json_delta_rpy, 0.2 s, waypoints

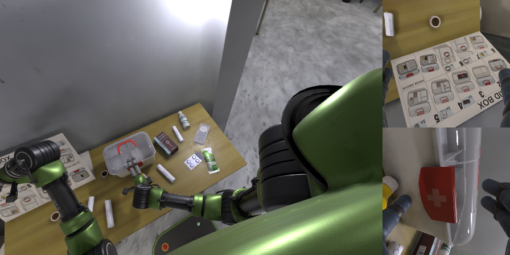R 499 45 114, 95 -2 -31, 31 0 95, 85, tips 0 -52 146, 12 50 147, -12 50 147. L 518 375 323, 9 39 -91, 29 87 40, 126, tips 0 75 145, 12 -74 147, -12 -74 147. Base. Camera 93 -35 946, 47 -28 -84, -51 -86 0

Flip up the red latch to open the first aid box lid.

{"right": {"position": {"x": 19.9, "y": -0.5, "z": -1.5}, "rotation": {"roll": 0.0, "pitch": 0.1, "yaw": 0.0}, "thumb": {"thumb_x": 0.0, "thumb_y": -0.3, "thumb_z": 0.0}, "index": {"index_x": 0.0, "index_y": 0.3, "index_z": 0.0}, "middle": {"middle_x": 0.0, "middle_y": 0.3, "middle_z": 0.0}}, "left": {"position": {"x": -0.7, "y": -0.7, "z": 0.4}, "rotation": {"roll": -0.1, "pitch": -0.2, "yaw": 0.0}, "middle": {"middle_x": 0.0, "middle_y": -0.1, "middle_z": 0.0}}, "base": {"forward": 0.0, "left": -0.5, "turn_left": 0.0}}
